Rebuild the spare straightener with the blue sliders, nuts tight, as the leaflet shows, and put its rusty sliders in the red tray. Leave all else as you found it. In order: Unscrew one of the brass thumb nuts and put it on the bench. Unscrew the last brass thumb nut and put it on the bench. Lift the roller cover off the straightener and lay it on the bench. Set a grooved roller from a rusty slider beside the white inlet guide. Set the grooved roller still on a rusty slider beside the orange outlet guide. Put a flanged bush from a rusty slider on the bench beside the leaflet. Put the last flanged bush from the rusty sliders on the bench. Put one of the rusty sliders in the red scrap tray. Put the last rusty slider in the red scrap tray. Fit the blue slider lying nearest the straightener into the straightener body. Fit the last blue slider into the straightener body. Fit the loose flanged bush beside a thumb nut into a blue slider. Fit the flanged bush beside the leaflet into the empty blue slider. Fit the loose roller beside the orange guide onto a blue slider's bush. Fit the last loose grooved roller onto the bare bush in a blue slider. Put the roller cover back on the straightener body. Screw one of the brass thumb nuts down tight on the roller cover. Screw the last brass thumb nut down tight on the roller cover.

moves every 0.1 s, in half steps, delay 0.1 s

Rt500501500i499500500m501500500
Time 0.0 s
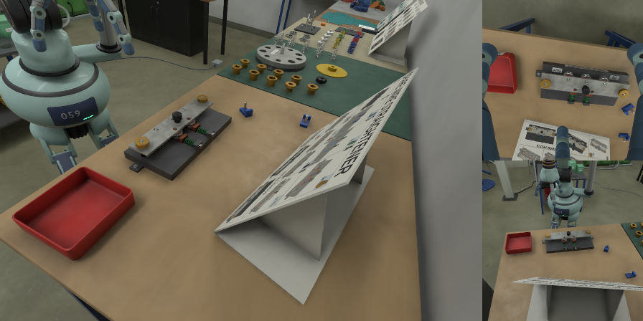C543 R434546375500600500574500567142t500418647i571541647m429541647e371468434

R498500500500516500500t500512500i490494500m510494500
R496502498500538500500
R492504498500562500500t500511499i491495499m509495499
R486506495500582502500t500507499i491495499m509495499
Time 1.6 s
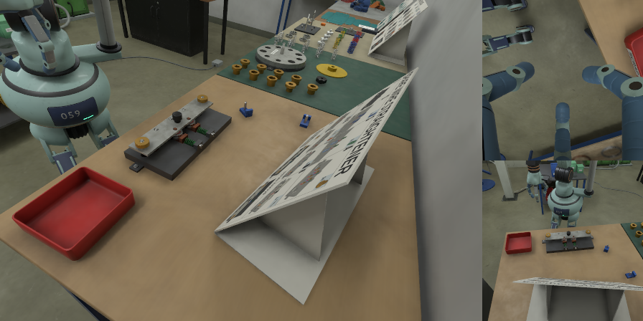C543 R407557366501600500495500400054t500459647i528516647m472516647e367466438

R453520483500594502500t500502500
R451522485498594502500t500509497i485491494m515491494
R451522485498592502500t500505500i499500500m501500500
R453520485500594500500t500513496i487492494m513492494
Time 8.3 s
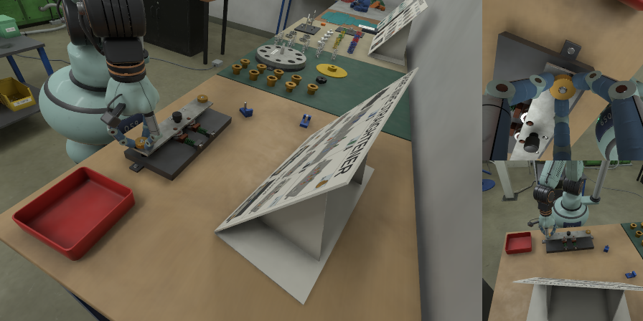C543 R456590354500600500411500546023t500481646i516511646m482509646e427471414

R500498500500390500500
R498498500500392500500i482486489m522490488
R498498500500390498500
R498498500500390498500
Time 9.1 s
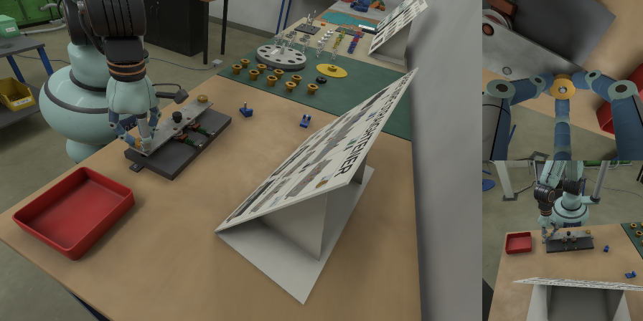C543 R456590354500600500463500407023t500481646i517510646m483510646e427471415

R498498498500390500500
R498498498500390500500
R498498498500390500500
R498498498500390500500
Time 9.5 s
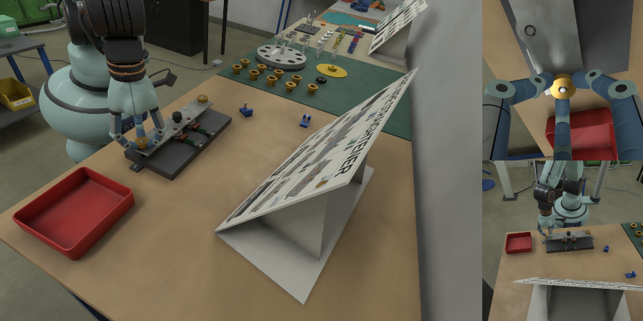C543 R456590354500600500545500411023t500481646i517510646m483510646e427471415

R500498498500390500500
R500498498500390500500
R498498498500390500500
R498498498500390500500
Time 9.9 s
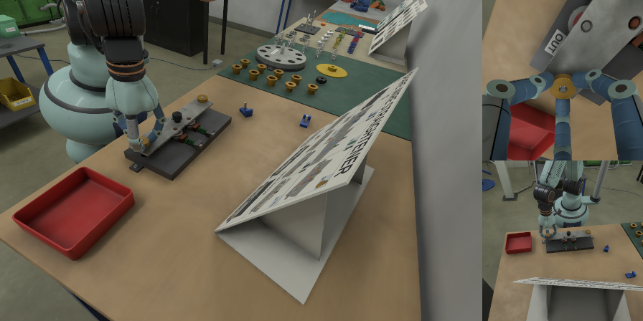C543 R456590354500600500596500473023t500481646i517510646m483510646e427471415

R498498498500388500500
R498498500500390500500
R500498500500390500500i480486487m520488489
R500498500500390500500
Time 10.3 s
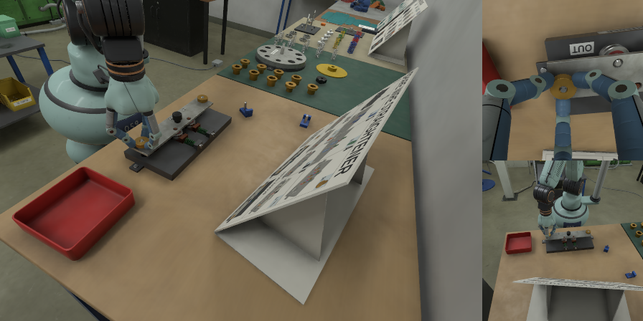C543 R456589354500600500584500554023t500481646i517510646m483510646e427471415

R498498500500390500500
R498498498500390500500
R498498498500392500500
R498498500500398500500
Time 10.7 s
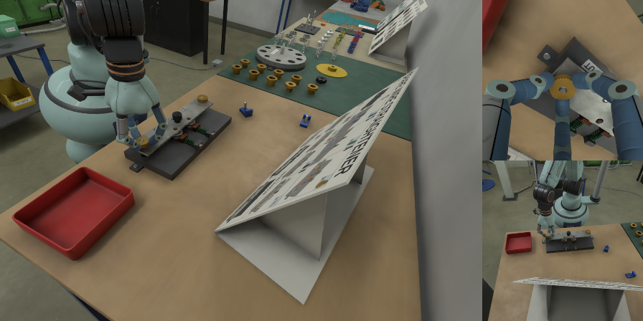C543 R456589354500600500517500599023t500481646i517510646m482510646e427471414

R498498500500434500500
Ri482486488m522489487
hold
hold
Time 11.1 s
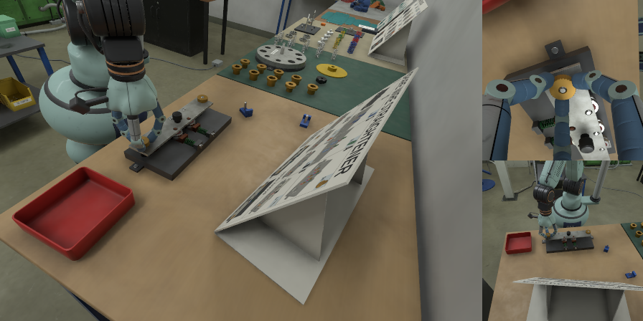C543 R456589354500600500477500597023t500481646i516510646m482510646e427471414

Rt500509497i491493495m512494495
Rt500501500i499500500m500500501
R498498500500504500500t500498500i502501500m498501500
R498500500500512500500t500496500i504502500m497502500
R500500500500548500500t500495499i505502500m497503499
R500500500500588500500t500495499m497503499
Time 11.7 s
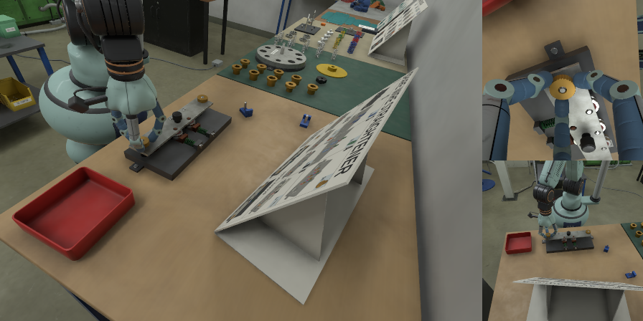C543 R456589354500600500481500598029t500478647i518512646m479511647e426471415

R500500500500606502500t500497500m498502500
R500500500500610502500
R500500500500610500500i501500500
R500500500500608500500m501500500
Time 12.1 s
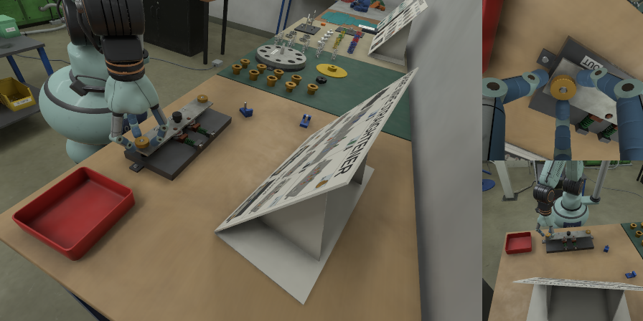C543 R456589354500600500553500585037t500473646i522514646m476514647e427471415

R500500500500610500500
R500500500500608500500
R500500500500610502500
R500500500500610502500
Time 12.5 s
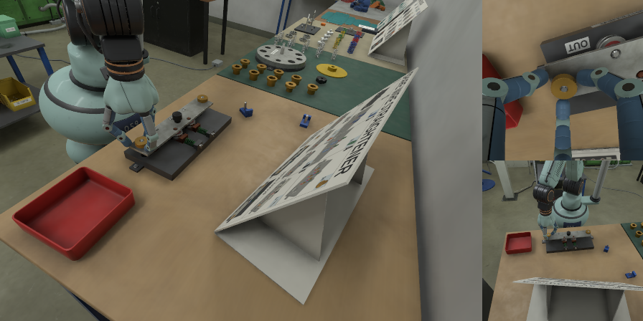C543 R456589354500600500598500519037t500473647i523513646m477514647e426471415

R500500500498610500500
R500500500498610500500
R500500500500610500500
R500500500500608500500
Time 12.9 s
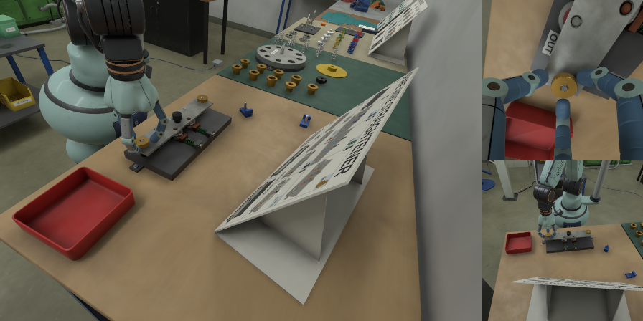C543 R456589354500600499579500439037t500473647i523513646m477514647e426471415

R500500500500608500500
R500500500500610500500
R500500500500610500500
R500500500498610500500
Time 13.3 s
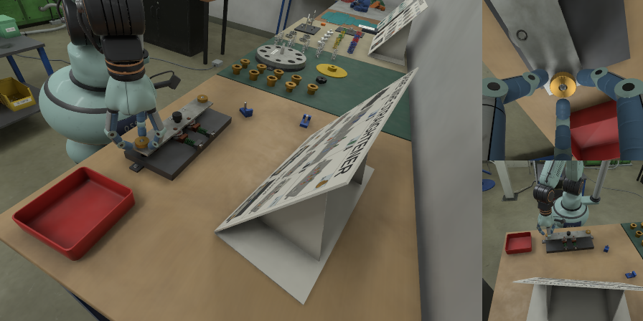C543 R456589354500600500508500400037t500473647i523513646m477514647e427471415

R500500500498610500500
R500500500500608500500
R500500500500610500500
R500500500500610500500
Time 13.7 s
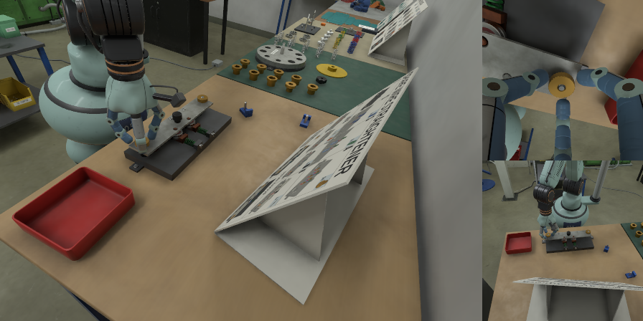C543 R456589354500600500432500427037t500473647i523513646m477514647e426471415

R500500500500608500500
R500500500498610500500
R500500500498608502500
R500500500500608500500
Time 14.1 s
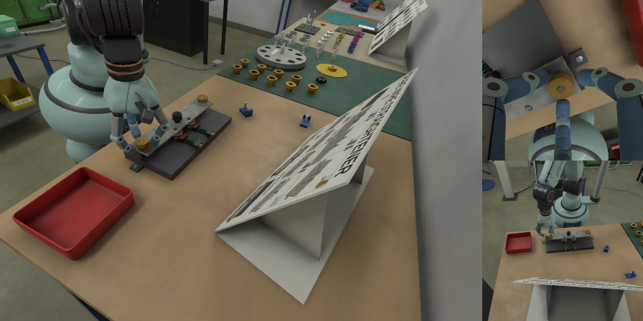C543 R456589354500600500400500503037t500473647i523513646m477514647e426471415

R502500500500610500500
R500500500500602500500
R500500500500562500500
R500500500500522500500
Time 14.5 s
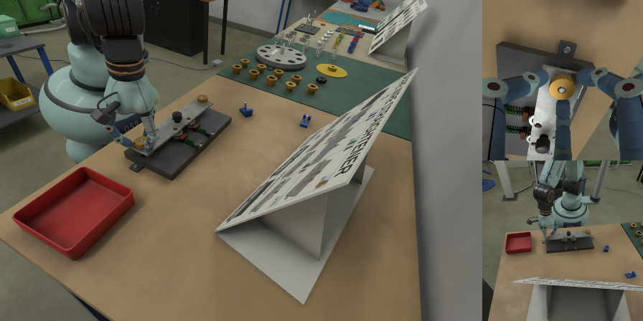C543 R456589354500600500433500574037t500473647i523513646m477514647e426471415

hold
hold
Rt500505500i496497500m504497500
hold
Rt500505500m504497500
